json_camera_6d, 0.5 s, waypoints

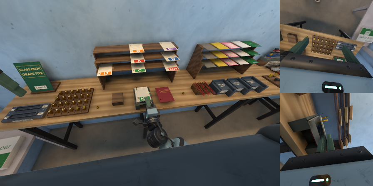R 41 41 543, -16 -74 65, -1 -66 -75, 7. L -407 3 264, 0 65 76, -99 11 -10, 110. Base. Head -8 49. Camera 1373, 0 -65 -76
{"right": {"position": [0.041, 0.041, 0.543], "rotation": [-0.987, 0.126, -0.103, -0.006, -0.659, -0.752], "gripper": 0.007}, "left": {"position": [-0.407, 0.003, 0.264], "rotation": [0.143, 0.749, -0.647, -0.990, 0.107, -0.095], "gripper": 0.110}, "base": [0.000, 0.000, 0.000], "head": [-0.141, 0.857]}

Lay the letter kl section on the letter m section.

{"right": {"position": [0.066, 0.041, 0.543], "rotation": [-0.987, 0.125, -0.103, -0.005, -0.661, -0.750], "gripper": 0.008}, "left": {"position": [-0.407, 0.003, 0.264], "rotation": [0.143, 0.749, -0.647, -0.990, 0.107, -0.095], "gripper": 0.110}, "base": [0.000, 0.000, 0.000], "head": [-0.141, 0.856]}
